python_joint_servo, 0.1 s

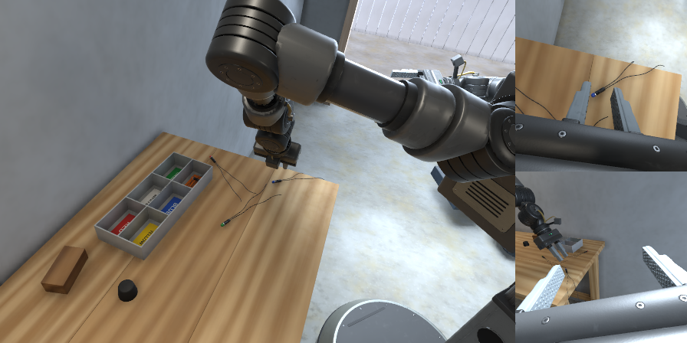R joints 29 27 -27 135 -46 -24 -126, 464 -17 256, 45 89 -7, 88 -43 22, 110. L joints -50 123 7 125 -7 -7 -90, 455 358 81, 38 -38 -85, -71 -70 0, 29. Torso joints 760. Camera -147 774 673, 65 -38 -66, -43 -90 10
right.servo_j([0.499, 0.463, -0.466, 2.351, -0.807, -0.427, -2.191])
right.gripper.move(0.110)
left.servo_j([-0.876, 2.145, 0.122, 2.174, -0.115, -0.126, -1.578])
left.gripper.move(0.029)
torso.move(0.760)

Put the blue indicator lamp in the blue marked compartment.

right.servo_j([0.499, 0.463, -0.466, 2.349, -0.807, -0.427, -2.191])
left.servo_j([-0.973, 2.159, 0.151, 2.109, -0.070, -0.061, -1.689])
